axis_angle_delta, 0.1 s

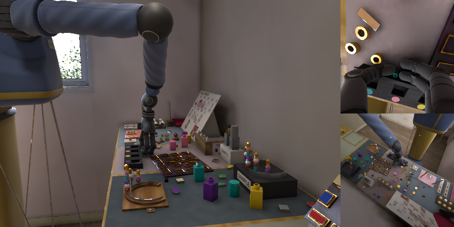R 565 -141 5, -11 5 -99, 16 -99 -7, 10, tips 0 -17 158, 15 16 160, -15 16 160. Camera 384 -1392 393, 24 96 -15, 97 -24 -1

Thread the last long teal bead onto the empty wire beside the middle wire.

position: -0.1 0.0 0.0; rotation: -0.29 -0.57 0.77 0.2; gripper: 0.1; thumb: 0.0 0.5 0.1; index: 0.0 -0.5 0.0; middle: 0.0 -0.5 0.0
